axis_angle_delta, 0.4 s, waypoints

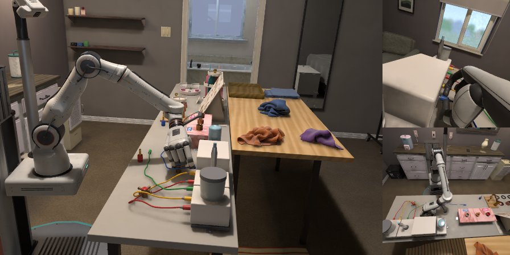R 678 -171 44, 31 -31 -90, -21 -94 25, 0, tips 24 50 155, 31 78 158, 9 64 89, -14 62 79, -31 60 72. Base. Camera 548 -1402 672, 9 94 -34, 100 -8 4

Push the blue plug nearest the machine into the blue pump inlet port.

position: 0.2 0.1 0.0; rotation: -0.36 -0.63 -0.69 0.5; thumb: 0.5 1.1 -0.5; index: -0.2 -1.3 -0.9; middle: 0.0 -0.1 0.1; ring: -0.1 0.0 0.0; little: 0.0 0.0 0.0
base: 0.0 0.0 0.0
